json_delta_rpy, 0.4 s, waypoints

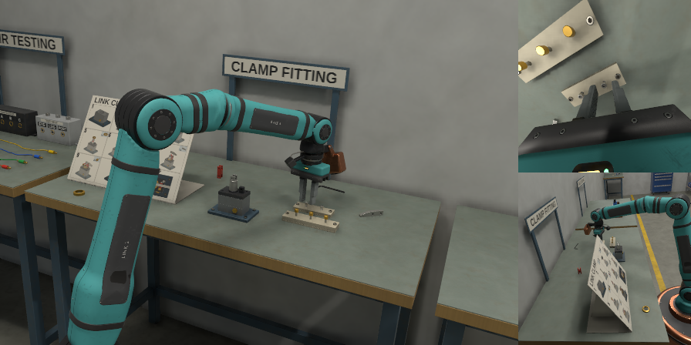R 697 -304 896, 0 0 -100, 27 96 0, 27. Camera -683 -714 1482, 87 36 -34, 40 -91 5

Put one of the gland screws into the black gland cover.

{"arm": {"position": {"x": 0.3, "y": 0.3, "z": -4.0}, "rotation": {"roll": 0.3, "pitch": -0.3, "yaw": 0.4}, "grip": 0.00}}
